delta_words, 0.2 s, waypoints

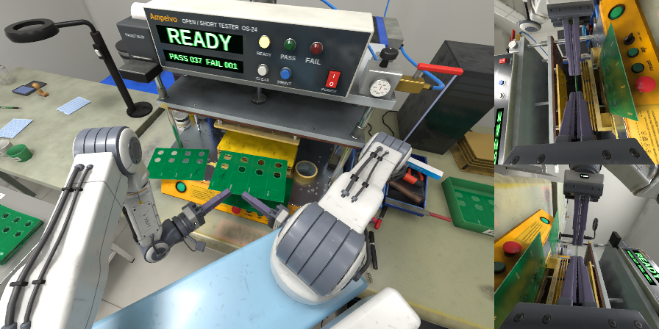R -3 578 347, -78 -5 63, 2 -100 -5, 1. L -64 576 357, 75 -1 66, -2 100 3, 1. Camera 691, 0 77 64, 100 0 0

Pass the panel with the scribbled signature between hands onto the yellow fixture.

R right 0 open 23 L right 0 tipaway 0 close 1
